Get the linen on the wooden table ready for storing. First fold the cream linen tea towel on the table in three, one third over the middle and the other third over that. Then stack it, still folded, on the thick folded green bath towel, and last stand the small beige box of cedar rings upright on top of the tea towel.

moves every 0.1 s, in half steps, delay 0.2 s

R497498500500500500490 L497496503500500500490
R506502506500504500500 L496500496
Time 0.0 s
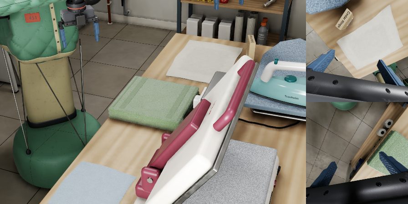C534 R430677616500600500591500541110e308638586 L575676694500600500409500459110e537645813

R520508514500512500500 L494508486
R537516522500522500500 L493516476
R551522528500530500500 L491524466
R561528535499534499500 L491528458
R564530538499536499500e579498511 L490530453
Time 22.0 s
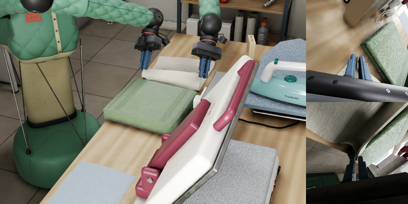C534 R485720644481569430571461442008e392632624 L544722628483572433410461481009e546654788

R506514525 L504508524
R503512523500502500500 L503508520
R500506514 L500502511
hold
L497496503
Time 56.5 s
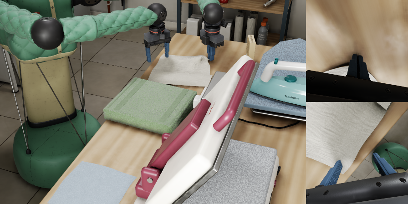C534 R499736695501600500411501454080e398666619 L558736690500600500553500415003e541686815

L503498506500526500500
L504498507500530500500
L504498507500532500500
L503500506500532500500
L504498504500532500500
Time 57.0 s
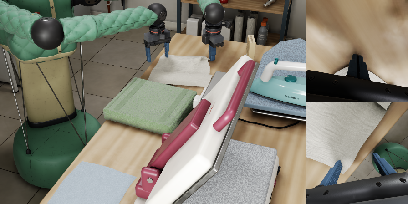C534 R499736695501600500411501454080e398666619 L560736691500600500533500406003e540687815

L504498504500532500500
L504498507500532500500
L503500506500530500500
L503498506500528500500e503482497
L501496504500522500500
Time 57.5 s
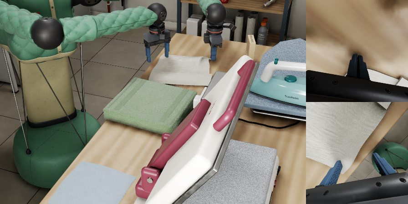C534 R499736695501600500411501454080e398666619 L561737692500600500505500400003e540689816

L501498504500516500500
L500498503500510500500
hold
hold
L499496501500500500509
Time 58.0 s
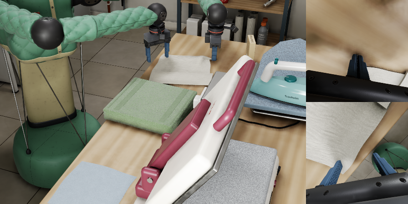C534 R499736695501600500411501454080e398666619 L562737693499600500490500401003e540689817

hold
hold
hold
hold
hold
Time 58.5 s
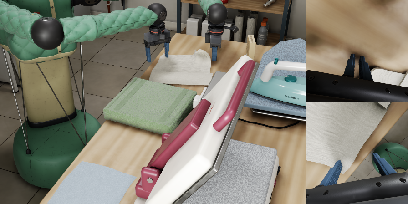C534 R499736695501600500411501454080e398666619 L562737693499600500490500401012e540689816

hold
L501496501
L507496501
L508496500
L508496500
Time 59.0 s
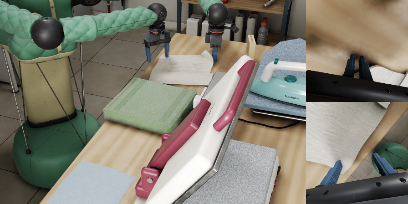C534 R499736695501600500411501454080e398666619 L563737692499600500490500401012e540689816

L508496500
L508496500
L506496500
hold
hold
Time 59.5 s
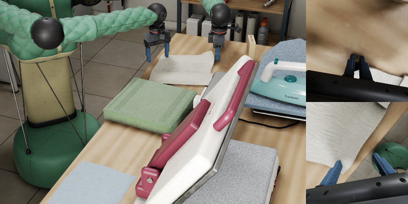C534 R499736695501600500411501454080e398666619 L566737692499600500490500401012e540687816

hold
hold
hold
R499482504 L500478500500498500540
R500466506 L501462499500496500540
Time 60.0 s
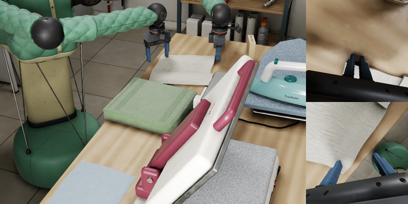C534 R499736695501600500411501454080e398666619 L566737692499600500490500401012e540686815

R504468510500498503500 L500462500500486497540
R507482513501496501500 L496480501500474497540
R510490515500494500500 L494490503500466500536
R511492514500494500500 L494492503500466500500
R511492517 L493492501500466500500
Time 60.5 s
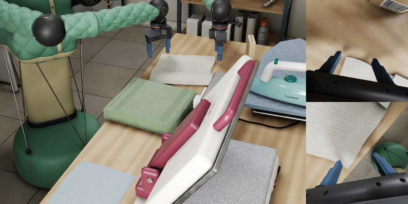C534 R501732697500600501412500452080e400664621 L567732692500600500503500400089e541685815

R513494518500496500500 L490492502500464500500
R513494518499494499500 L490492502500464500500
R514494517500494500500 L492492503500466500500
R511494517500496500500 L492492503500468500500
R510494515500496500500 L492492503500472500500
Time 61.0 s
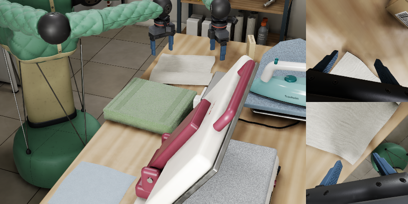C534 R505731701500600500415500448080e403664625 L565731692500600500534500406094e541685815

R509494511 L493492501501476499500
R506494508500498500500 L493494501501480499500
R503496506
L497496503499496499500
hold
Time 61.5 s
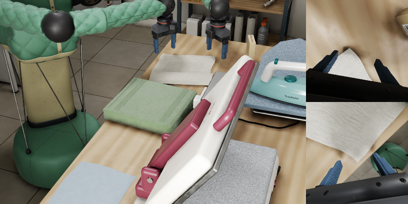C534 R507730704499600500416499446080e406663628 L564730692500600501554501416094e541685815

hold
R494502503499506499500 L489504509500496503500
R492510503499514499500 L482510513500492503500
R493516504499518499500 L478518517499490501500e493522513
R493520504500520500500 L479520519500490500500e493524510
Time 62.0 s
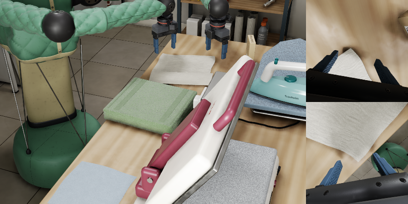C534 R507731704500600500415500448080e407663628 L563731693500600500556501417094e540687816

R494520503500512500500 L485522513500492500500e496516504
R494522500 L492522506
R496516501 L496514501
R496510501 L497510503
R499502501
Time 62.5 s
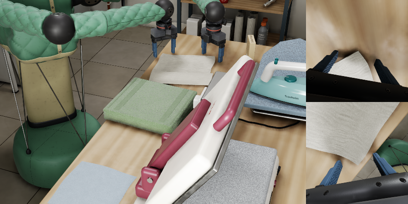C534 R506737704500600500410500457080e407666628 L560737695499600500562500421094e538695819

hold
hold
R497500500500500500460 L499500501500500500460
R497500500500500500460 L499500501500500500460
R499500501500500500460 L499500501500500500460
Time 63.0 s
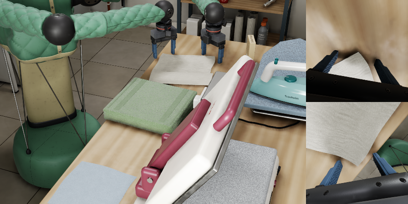C534 R506737705500600500410500457080e407666628 L560738695500600500561500421094e538696819

R499500501500500500460 L499500501500500500460
R497500500500500500490 L497500500500500500490
R497500500500500500490 L496500501500500500490
R497500500500500500490 L496500501500500500490
R497500500500500500490 L496500501500500500490
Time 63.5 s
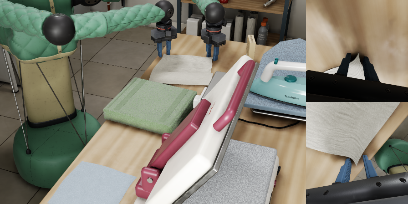C534 R506737705500600500410500457037e407667628 L560738695500600500561500421032e538696819

R497500500500500500490 L496500501500500500490
R497500500500500500490
R497500500500500500490 L497500500500500500490
R497500500500500500490 L499500501500500500490
R497500500500500500491 L499500501500500500490
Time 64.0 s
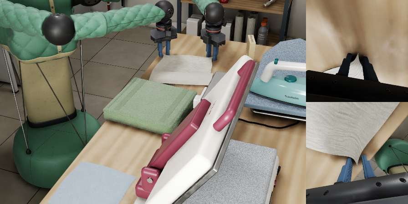C534 R506737705500600500410500457018e407667628 L560738695500600500561500421022e538696819

R499500501500500500490 L499500501500500500490
R499500501500500500495 L499500501500500500492
L499500501500500500493
hold
L499500501500500500495
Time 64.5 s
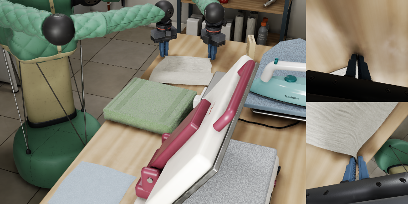C534 R506737704500600500410500457005e407667628 L560738695500600500561500421007e538696819

hold
hold
L499500501
hold
hold
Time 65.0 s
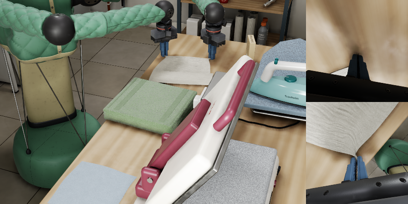C534 R507737704500600500410500457005e407667628 L560738695500600500561500421003e538695819

hold
R496492499504498499500 L499492499504504499500
R494482494508494497500 L499482496510510496500
R493470490516488496500 L498468490515516493500
R491460486521484496500 L497456486520520491500
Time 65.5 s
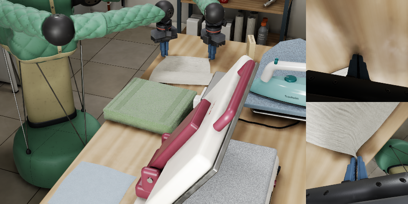C534 R507737704501600502410501456005e406667628 L560737695500600502560502420003e538694818

R490456485523480494500 L497452483521522490500
R491456483523482494500 L498452482524524490500
R493462487521488496500 L498460484523526494500
R494468489520494497500 L498464487521526498500
R494472492520498497500 L500470489520526500500
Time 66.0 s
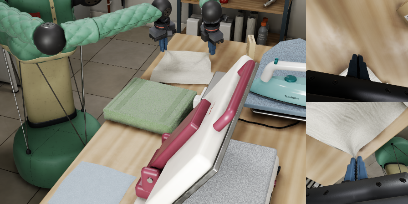C534 R506728700504598519418514445004e399672620 L560728691509598520544514412003e543667808

R493474487518500498500 L500470486520526500500
R494472486518500498500 L498470484523526500500e501430431
R494472486520500497500e486542489 L498470484523528500500e498434428
R493474487518500496500e486542489 L500472486521526501500e497440432
R493476487517500497500 L500472486520524500500e495446436
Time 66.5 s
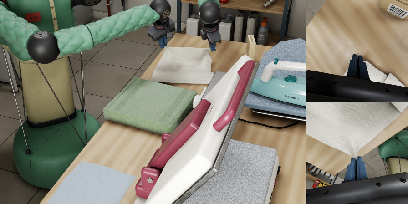C534 R505721697506593535419525447004e394678614 L560722688514592535523531408003e544646794

R493476490514500497500 L500474489517522500500
R494480492513500498500 L501478490514518500500
R494484494510500498500 L501482493511514500500
R494488497507498499500 L500486494508510500500
L499490499504506499500
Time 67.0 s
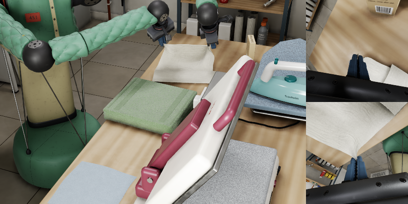C534 R505717693508588547419534451004e389684611 L560717684521587545506545411003e542634782

R493494501501500501500
hold
L500494500
hold
hold
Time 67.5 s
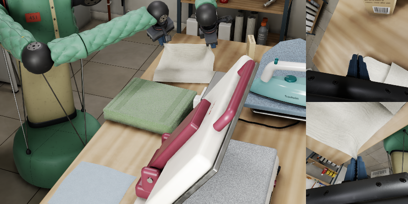C534 R505716693508587549420535452004e388686610 L560716684522585547503548412003e542632780

hold
R496496501
hold
hold
L500494500500500500509
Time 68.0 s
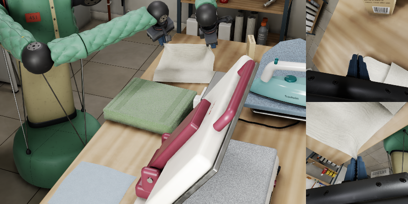C534 R505716693508587549420535452004e388686610 L560716684522585547503548412003e542632779

hold
hold
L501494501500502497509
L504494501
L506494500500500497509
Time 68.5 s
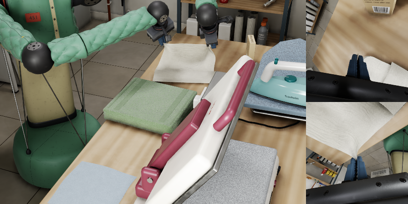C534 R505716693508587549420535452004e388686610 L560716684522585547503548412004e542632779

hold
L503494500500500500509
hold
hold
hold
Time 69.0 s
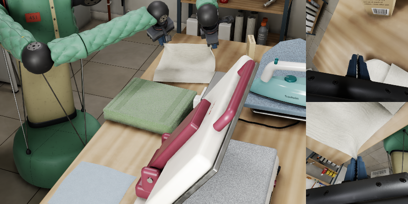C534 R505716693508587549420535452004e388686610 L561716683522585547503548412004e542632779

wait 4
L503492500
L506492500
L507494499
L507494499
hold
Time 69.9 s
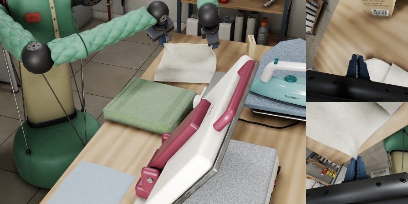C534 R505716693508587549420535452004e388686610 L562716683522585547503548412004e542632779

hold
L501494501
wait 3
L504494499
L507494499
L507494499
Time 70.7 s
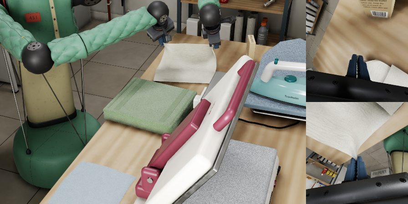C534 R505716693508587549420535452004e388686610 L563716683522585547502548412004e542632779

hold
hold
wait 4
L503494500
L506494500
L506494500
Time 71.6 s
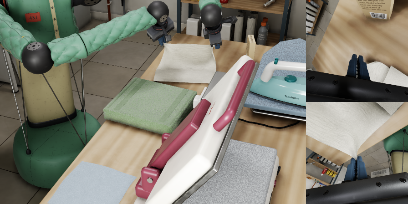C534 R505716693508587549420535452004e388686610 L564716683522585547502548412004e542632778

hold
hold
hold
L503494500
L504494499
hold
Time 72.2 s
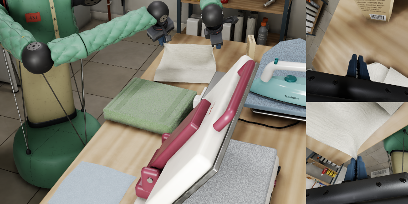C534 R505716693508587549420535452004e388686610 L565716683522585547503548412004e542632778

L500494500
hold
hold
R493490493500494497500 L497488494
R491484483499490496500 L496482484500500497500
R488476472497484492500 L491472472499500496500
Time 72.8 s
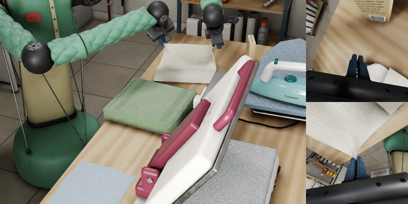C534 R505716693508587549420535452004e388686610 L566716683522585547503548412004e542632778

R487470462498476487500 L490468465
R485470455498472484500 L488468458
R484474451498468484500 L488472455
R485482455497466483500 L488478455
R487486453497466483500 L490486459
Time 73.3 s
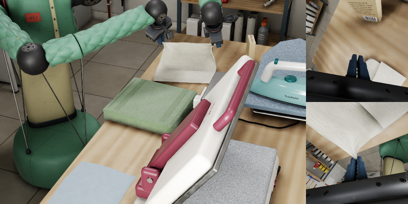C534 R503710684508587549434542438004e385685607 L564710674523585547503548412004e540626771

R485492455496466482500 L488492458
R484496456497466483500 L490494459500500500500
R485496461497468483500 L490494462
R488496466497474486500 L491496469e498504451
R491496475497478489500 L493496476500502500500
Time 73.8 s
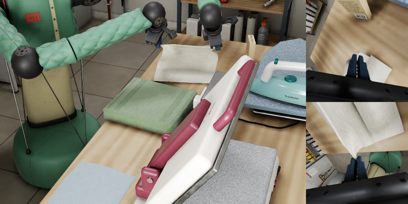C534 R500709672507587550462548421004e380687604 L562709663523585547503548412004e538621759

R493496482499484493500 L494496483
R493496490500490494500 L496494490
R494496497500496497500
L497494500
hold
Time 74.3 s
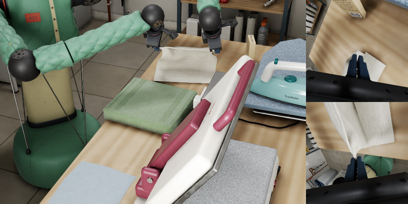C534 R499709666507587550477550416004e378689603 L561709658523585547502548412004e537621753

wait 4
R494500494 L496500496
R493504487501498499500 L493504487503498500500
R493512476504498499500 L493510476506498500500
R491516469507498499500 L491516469506498500500
R490520465507498499500 L490522465506498500500
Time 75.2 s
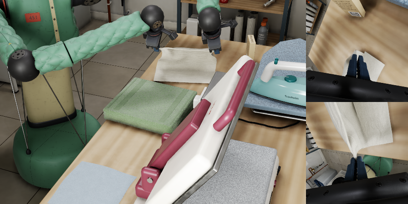C534 R499709665507586550477550416004e377689602 L560709657522585548503549413004e537621751

R490522465508498497500 L490524465507498499500
R490526465 L490526465507500499500
R490530465506498497500 L490528468506500500500
R491528472504498499500 L493528473
R493524479504498499500 L494522477501500499500
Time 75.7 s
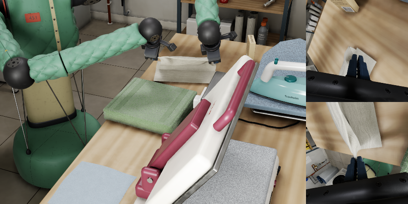C534 R497716656507583555479555419004e372696600 L558716648522582554504554416004e535621736

R493516485 L494516483501500499500
R493512487501498499500 L496510487501500499500
R496506493 L496506493
hold
L499496501500500500500
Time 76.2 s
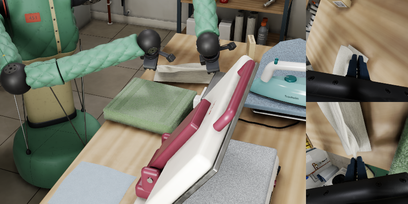C534 R496722650507581558481558421004e369701599 L557722642522580556505556417004e533623727

hold
R496496501
L497496500
R496502496 L496502496497500497500
R496508490497502500500 L496508490497500494500
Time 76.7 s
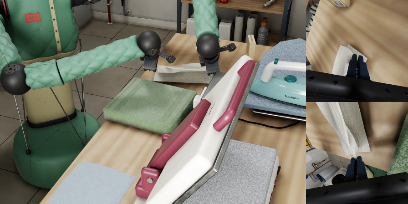C534 R496723650507581558481558421004e369701599 L557723642521580556505556418004e533624726

R494514483494502500500 L497514486496500493500
R493516482493500499500 L497516483494502492500
R493516485494498500500 L497516486493502490500
R494514489494498500500 L497512492494500492500
L499504496
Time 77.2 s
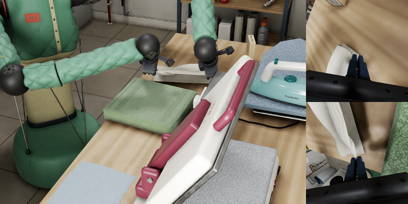C534 R495726646508583555481555419004e367701599 L557727638526581553507553416004e532624724

R496500499
hold
hold
hold
hold
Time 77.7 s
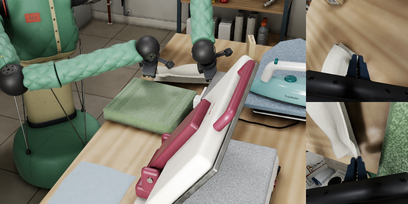C534 R495728645507584553481553418004e367701598 L557728637528581552508551415004e532624722

hold
hold
hold
R497496503500500500520 L499496501500500500520
hold
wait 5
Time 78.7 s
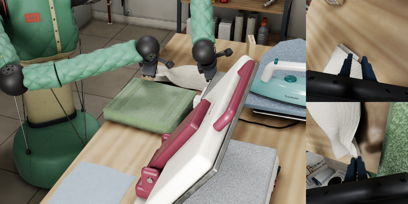C534 R495728645507585553481553418012e367701598 L557728637528581552508551415024e532625722

hold
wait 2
R494488500496494499500 L497490503499506501500
R492478500491488497500 L494484503496512504500
R490466502489480494500 L492480506493520510500
R489464503487476496500 L490478507492526514500e516514530
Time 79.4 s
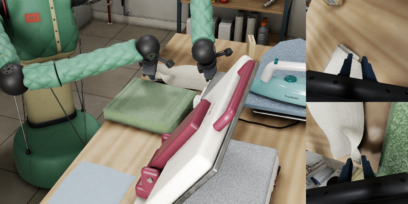C534 R494727645506585552483552416024e367700598 L557728637528582550506551414024e532624723

R492468503486474494500 L492482509490528516500
R497478506484472493500 L492486509490530516500
R501488507484472493500 L490490507490530516500
R504492510483472495500 L490490507490530516500
R507496510483472495500 L490494507490530516500
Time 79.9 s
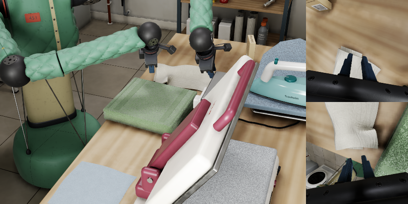C534 R493720646500591542506541409024e370692599 L555724639528589537479543412024e536624735

R510498513484472493500 L492496509492528517500
R510500513486472494500 L492496509492530517500
R510500513486472494500 L490496510490530516500
R511498511484472493500 L490496510490528516500
R513498513484472493500 L489496511490528516500
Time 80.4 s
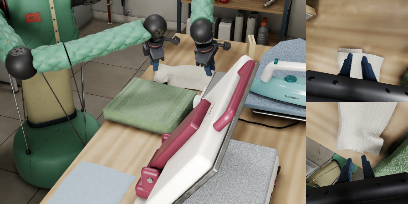C534 R496721648496596528531528409024e376686602 L553724640522595522450531419024e540628747

R511500514484472493500 L487496510490530516500
R511500514483472495500e530494521 L489496511490530516500e514538531
R513498513483474495500 L489496511490530516500
R513498513484474493500 L489498511490528516500
R511498511487474493500 L489496509492526514500
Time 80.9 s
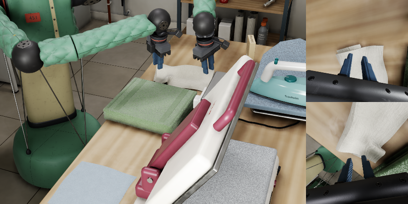C534 R500721651496599513554513417024e382681605 L551723643513599509427515434024e543634760

R509498511487476493500 L489496509493524513500
R507498510490480496500 L492496509494520511500
R506498508491486497500 L493496507494516509500
R503498506496492499500 L494496506497510506500
hold
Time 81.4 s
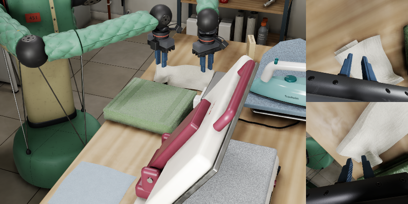C534 R503722654499600502571502429024e385677607 L549724645502600500413502450024e545641769

L497496500500500500500
R497496500
R497498500
R499510499499500499500 L497508503
R499524499 L497520503
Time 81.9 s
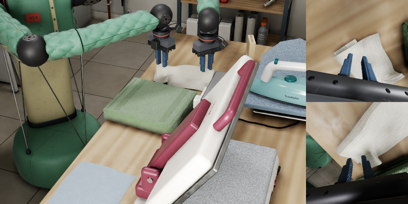C534 R503722654500600500572500431024e386677608 L549724645500600499412500453024e545642770

R497534497 L497528500
R499538496 L497530500
R500536500 L499530507
R500528508 L500524517
R502514521 L503512531
